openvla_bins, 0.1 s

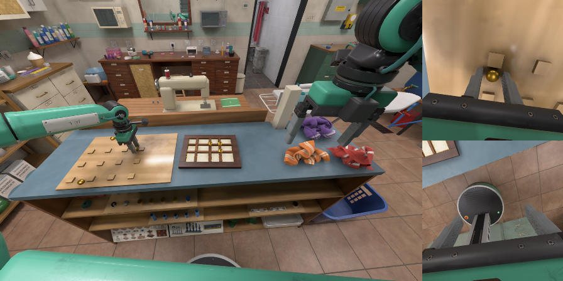R 239 -4 318, 0 73 69, 100 4 -5, 110. L -376 36 698, 0 72 69, 8 69 -72, 34. Base. Camera 531, 0 -72 -69

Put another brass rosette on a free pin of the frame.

128 128 128 128 128 128 255 128 128 128 128 128 128 0 128 128 128
